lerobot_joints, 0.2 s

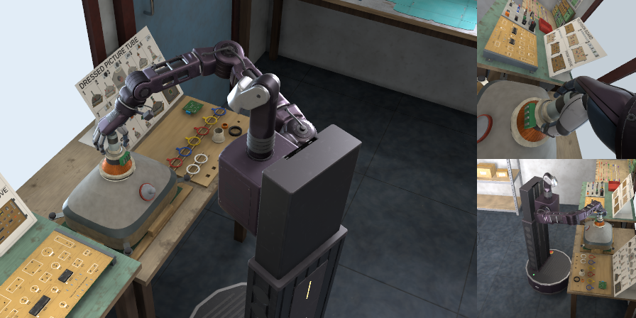R joints 108 9 -99 89 106 -47 4, 458 166 975, -1 2 -100, 26 96 1, 52, tips 12 7 104, 18 72 105, 3 72 105, -10 72 103, -23 74 92. Torso joints 562. Base. Camera -601 732 2067, 50 -51 -70, -69 -73 3
{"j1.pos": 108.5, "j2.pos": 9.0, "j3.pos": -98.8, "j4.pos": 89.3, "j5.pos": 106.5, "j6.pos": -47.0, "j7.pos": 4.3, "grip.pos": 65, "thumb_x.pos": 12.3, "thumb_y.pos": 6.9, "thumb_z.pos": 104.4, "index_x.pos": 17.9, "index_y.pos": 71.7, "index_z.pos": 105.4, "middle_x.pos": 2.8, "middle_y.pos": 71.6, "middle_z.pos": 105.3, "ring_x.pos": -10.3, "ring_y.pos": 71.7, "ring_z.pos": 102.7, "little_x.pos": -23.4, "little_y.pos": 73.7, "little_z.pos": 91.6, "t1.pos": 561.6, "forward.pos": 0.0, "left.pos": 0.0, "turn_left.pos": 0.0}

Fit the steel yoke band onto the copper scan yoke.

{"j1.pos": 108.9, "j2.pos": 9.1, "j3.pos": -98.1, "j4.pos": 89.0, "j5.pos": 107.1, "j6.pos": -47.7, "j7.pos": 4.0, "grip.pos": 63, "thumb_x.pos": 12.3, "thumb_y.pos": 8.9, "thumb_z.pos": 104.4, "index_x.pos": 18.0, "index_y.pos": 70.7, "index_z.pos": 105.4, "middle_x.pos": 3.8, "middle_y.pos": 70.6, "middle_z.pos": 105.3, "ring_x.pos": -10.3, "ring_y.pos": 69.7, "ring_z.pos": 101.6, "little_x.pos": -23.4, "little_y.pos": 70.7, "little_z.pos": 91.6, "t1.pos": 561.6, "forward.pos": 0.2, "left.pos": 0.0, "turn_left.pos": 0.0}
